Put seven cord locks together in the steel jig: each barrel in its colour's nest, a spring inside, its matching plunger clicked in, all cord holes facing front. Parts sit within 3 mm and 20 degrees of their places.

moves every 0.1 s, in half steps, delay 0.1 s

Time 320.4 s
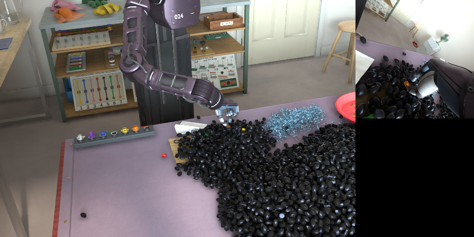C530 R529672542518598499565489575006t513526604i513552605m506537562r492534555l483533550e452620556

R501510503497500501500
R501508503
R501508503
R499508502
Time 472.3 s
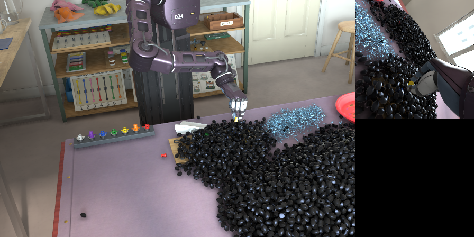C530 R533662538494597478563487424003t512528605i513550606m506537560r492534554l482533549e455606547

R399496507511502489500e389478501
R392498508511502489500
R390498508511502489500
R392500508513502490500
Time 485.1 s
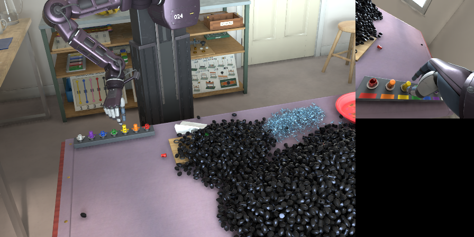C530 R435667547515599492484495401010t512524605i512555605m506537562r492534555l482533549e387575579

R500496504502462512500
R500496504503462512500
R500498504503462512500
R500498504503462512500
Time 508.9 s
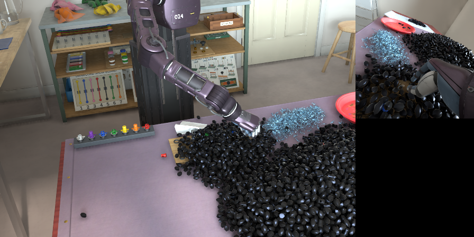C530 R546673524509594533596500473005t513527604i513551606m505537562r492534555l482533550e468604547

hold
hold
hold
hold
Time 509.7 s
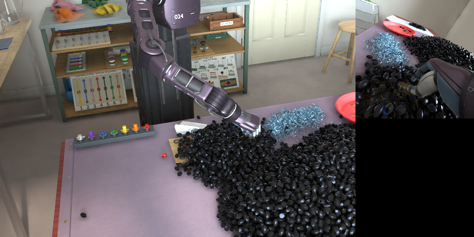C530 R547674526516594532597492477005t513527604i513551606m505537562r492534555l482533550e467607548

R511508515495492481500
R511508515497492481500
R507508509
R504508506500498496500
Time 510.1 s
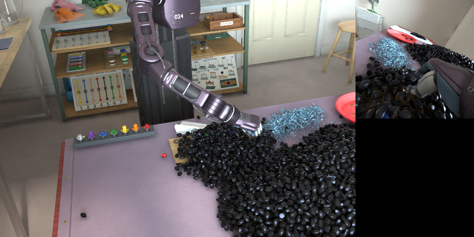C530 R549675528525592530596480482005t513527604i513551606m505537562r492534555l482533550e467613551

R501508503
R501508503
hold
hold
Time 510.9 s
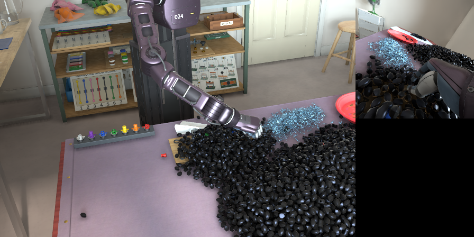C530 R550677528525592531596480482005t513527604i513551606m505537562r492534555l482533550e468614552

hold
hold
hold
hold
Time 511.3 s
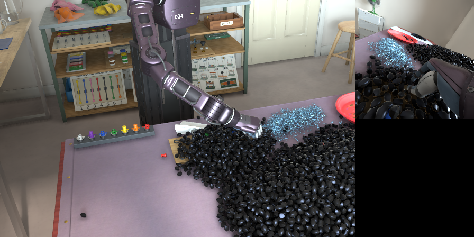C530 R550677528525592531596480482005t513527604i513551606m505537562r492534555l482533550e468614552

hold
hold
hold
hold
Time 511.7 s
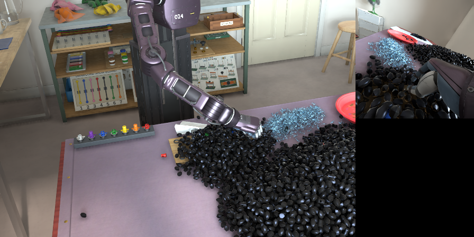C530 R550677528525592531596480482005t513527604i513551606m505537562r492534555l482533550e468614552

hold
hold
hold
hold
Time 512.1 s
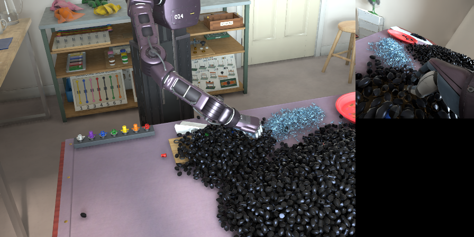C530 R550677528525592531596480482005t513527604i513551606m505537562r492534555l482533550e468614552

hold
hold
hold
hold
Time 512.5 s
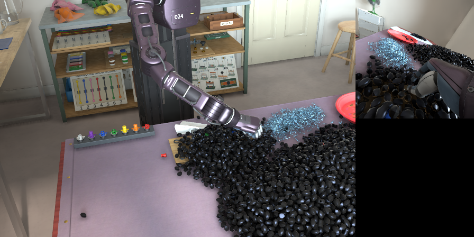C530 R550677528525592531596480482005t513527604i513551606m505537562r492534555l482533550e468614552

hold
hold
hold
hold
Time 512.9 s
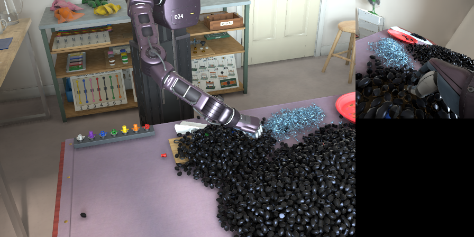C530 R550677528525592531596480482005t513527604i513551606m505537562r492534555l482533550e468614552

R499502502
R499504502
R501506503
R501506503
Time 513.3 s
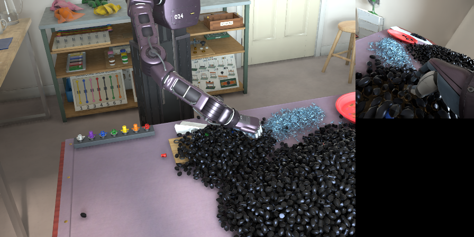C530 R549677528525592531596480482003t513529604i513551606m505537562r492534555l482533550e469614553

R501506503t499498501
hold
R498502499t498495502i499500500
R499502497
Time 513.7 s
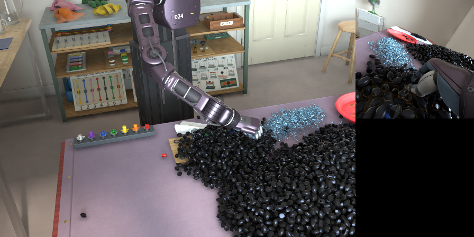C530 R550678528525592531596480482001t514531604i513552606m505537562r492534555l482533550e469614553

R498502495t498493501
R498502495t498493501i500500499
R498502495t498492501
R498502495498500499500
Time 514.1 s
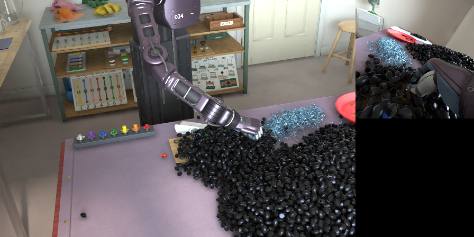C530 R549678527525592531596479482004t513528604i513551605m505537562r492534555l482533550e470614553

Rt498495501
Rt498495501i500501501
R499496502
R497492501501500503500
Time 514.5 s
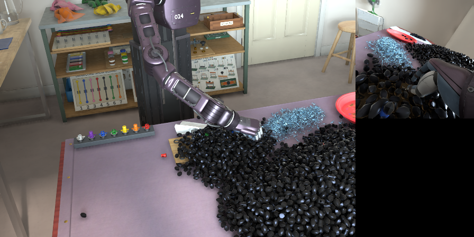C530 R549678526526592530596479482005t512527604i513552605m505537562r492534555l482533550e470614553

R494492498504498510500t499495501e507478488
R492494494508498521500e527470488
R491494492511498526500t501499500
R491494492511496526500t501503500
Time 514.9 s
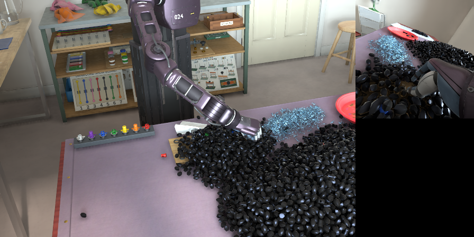C530 R547677525515592535598491482009t511523605i513552606m505537562r492534555l482533550e474610551

R492496494507498518500t501503499
hold
hold
Rt500501500
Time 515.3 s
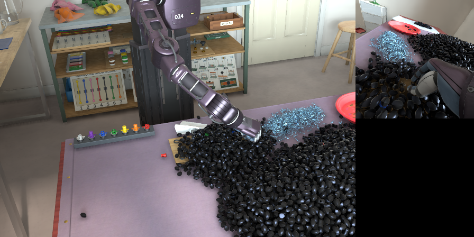C530 R546676524507592539599500483006t512526604i513552606m505537562r492534555l482533550e478608552

hold
Rl501499500
hold
hold
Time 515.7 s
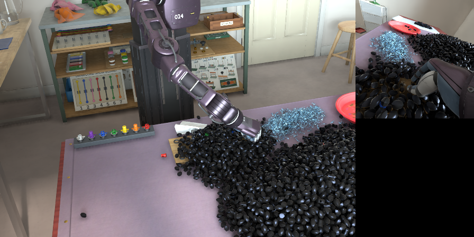C530 R546676524507592539599500483005t513527604i513552606m505537562r492534555l483532550e478608552

hold
hold
hold
hold
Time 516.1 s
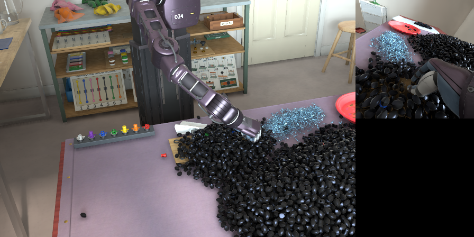C530 R546676524507592539599500483005t513527604i513552606m505537562r492534555l483532550e478608552

Rl499501500
hold
hold
hold
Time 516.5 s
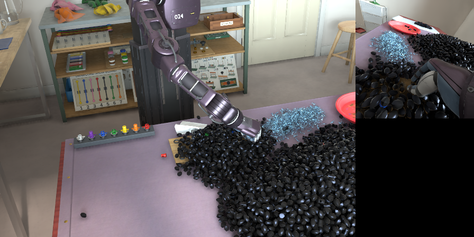C530 R546676524507592539599500483005t513527605i513552606m505537562r492534555l482533550e478608552

hold
hold
hold
Rl501500499
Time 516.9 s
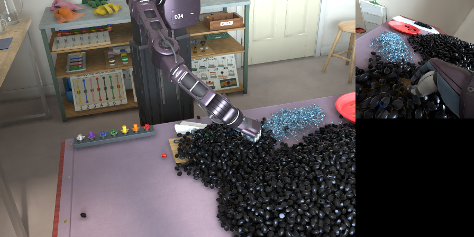C530 R546676524507592539599500483005t513527605i513552606m505537562r492534555l482533550e478608552

hold
Rl501499500
hold
hold
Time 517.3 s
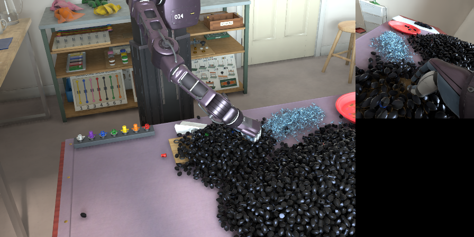C530 R546676524507592539599500483005t513527605i513552606m505537562r492534555l483533550e478608552

hold
hold
hold
hold
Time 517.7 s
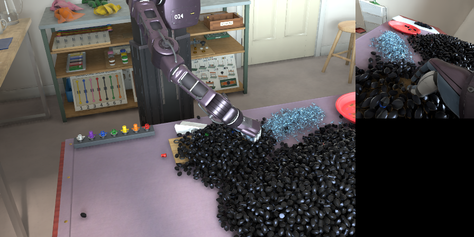C530 R546676524507592539599500483005t513527605i513552606m505537562r492534555l483532550e478608552

hold
Rl499501500
hold
hold
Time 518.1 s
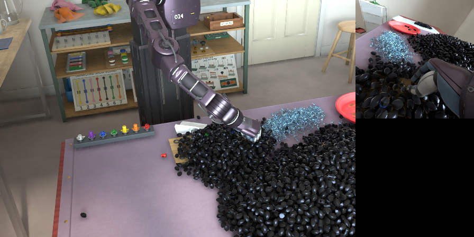C530 R546676524507592539599500483005t513527605i513552606m505537562r492534555l482533550e478608552

hold
hold
hold
Rl501500500
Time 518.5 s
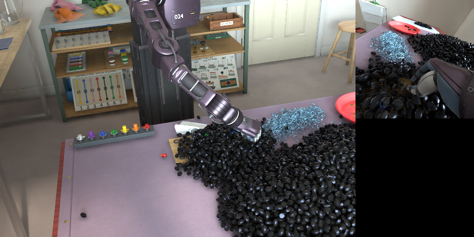C530 R546676524507592539599500483005t513527605i513552606m505537562r492534555l482533550e478608552

hold
Rl501499500
hold
hold
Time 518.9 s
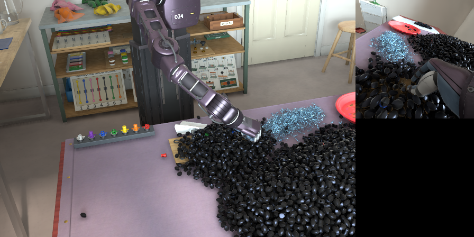C530 R546676524507592539599500483005t513527605i513552606m505537562r492534555l483533550e478608552

hold
hold
hold
hold
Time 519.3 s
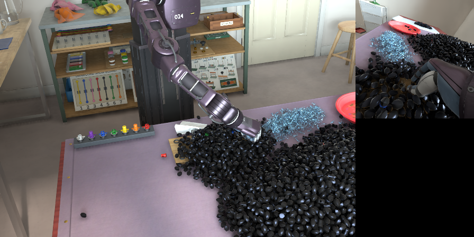C530 R546676524507592539599500483005t513527605i513552606m505537562r492534555l483532550e478608552

hold
Rl499500500
hold
hold
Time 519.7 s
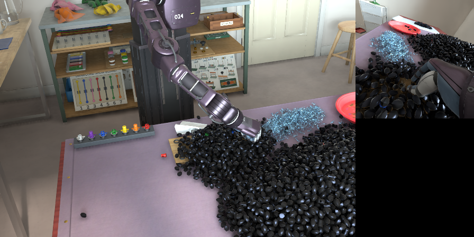C530 R546676524507592539599500483005t513527605i513552606m505537562r492534555l482532550e478608552

hold
hold
Rl501500500
R500498504496494498500t500497500i499502500
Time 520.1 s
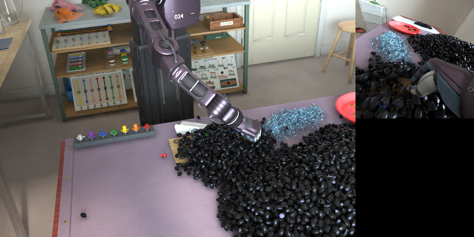C530 R546676524507592538599500483005t513527605i513552606m505537562r492534555l482532550e478608552

R501496507489484495500
R501496509483474495500
R502494510481470494500i500501500
R502494510481468494500
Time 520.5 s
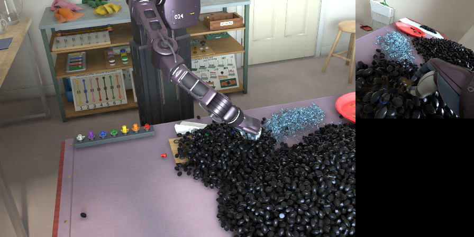C530 R546676525505595530600496499008t512525604i513554606m505537562r492534555l482532550e478608551

R502494510482468492500
R502496512481468494500
R502496512479468493500
R501494509479468493500
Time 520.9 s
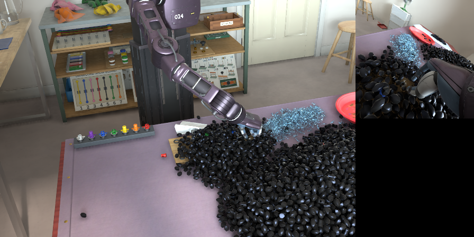C530 R546675526504598518597492522008t512525604i513554606m505537562r492534555l482532550e478607551

R501494509482470492500
R500496511482470492500
R500496511481468494500
R501496509481468494500
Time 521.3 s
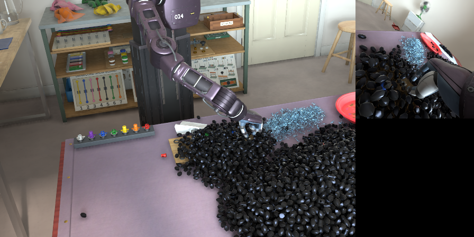C530 R546675527507600505590492544008t512524604i513554606m505537562r492534555l482532550e477607551

R502496510481470494500
R500496511481468494500e496490494
R500496511479468493500
R501494509482470492500
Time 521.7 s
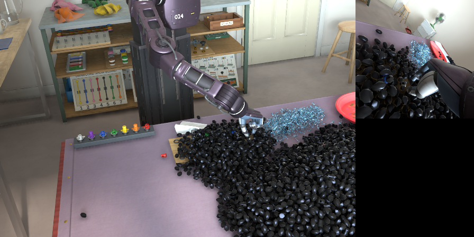C530 R547674529511599493577496564008t512525604i513554606m505537562r492534555l482532550e476606550

R501496509482470492500
R499498508483474493500
R499506506490484498500
R498514504
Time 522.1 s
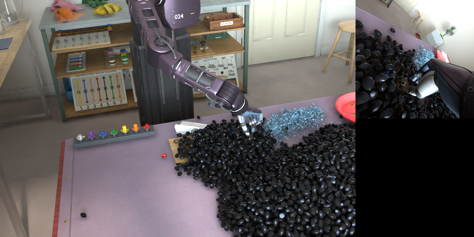C530 R547674529517597485565500576008t512524604i513554606m505537562r492534555l482532550e475606549

R500518504
R500516504
R498512504
R498508504
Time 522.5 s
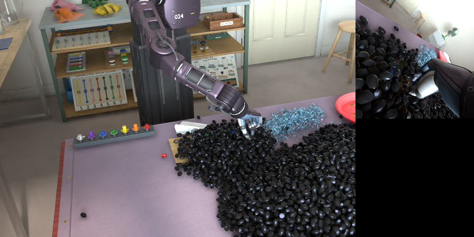C530 R546678530517597485565500576008t512524604i513554606m505537562r492534555l482532550e477607551

R499506502
R501506503i500501500
R501508503
R501506503
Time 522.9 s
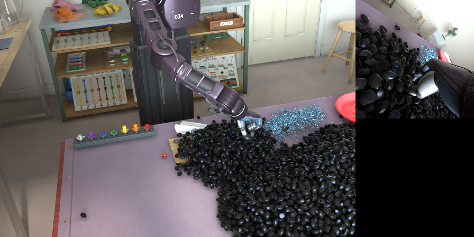C530 R546679530517597485565500576009t512525604i513554606m505537562r492534555l482532550e477608551

hold
hold
Rt501499500
hold
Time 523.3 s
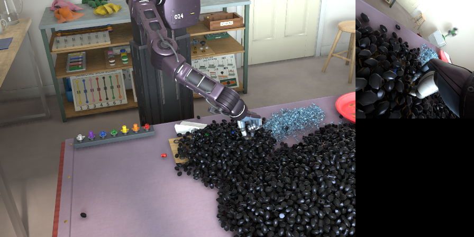C530 R546679530517597485565500576009t512525604i513554605m505537562r492534555l482532550e478608552

Ri500502499
hold
Rt500504500i500496500
Ri500498501
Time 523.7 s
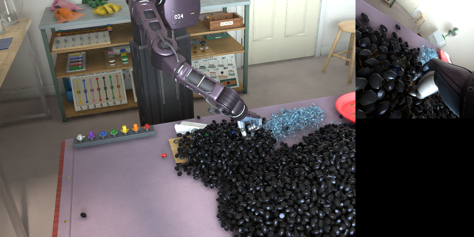C530 R546679530517597485565500576009t513524604i513555605m505537562r492534555l482532550e478608552

Rt500504500i500497500
Rt500505500i501495500
Rt500504500i501495500
Rt500499500
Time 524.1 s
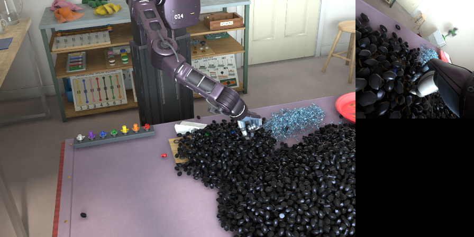C530 R546679530517597485565500576004t512528605i513552606m505537562r492534555l482532550e478608552

Rt501504499i501495499
Rt501505499m500500499r500500498l500501499
Ri501495498m500500498l500500498
hold
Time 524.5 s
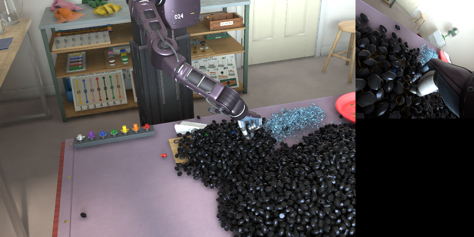C530 R547679530517597485565500576002t512530605i513552606m505537561r492534554l482533549e478608552

Rm500500498r500500499l500500498
hold
hold
hold
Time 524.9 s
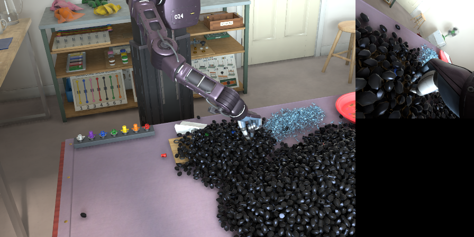C530 R547679530517597485565500576002t512530605i513551605m506537559r492534553l482533547e478608552

hold
hold
hold
hold
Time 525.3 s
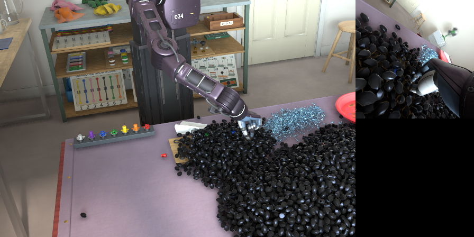C530 R547679530517597485565500576002t512530605i513551605m506537559r492534553l482533547e478608552

hold
hold
hold
hold
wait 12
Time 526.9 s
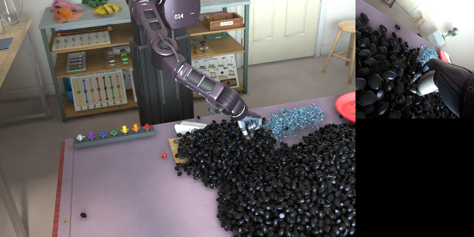C530 R547679530517597485565500576002t512530605i513551605m506537559r492534553l482533547e478608552

hold
hold
R501500503
hold
hold
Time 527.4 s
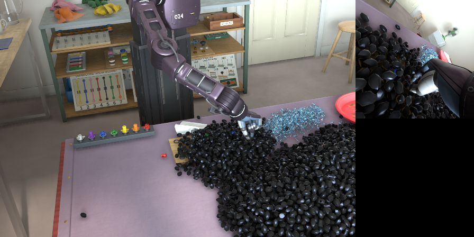C530 R547679530517597485565500576002t512530605i513551605m506537559r492534553l482533547e478608552

hold
hold
hold
hold
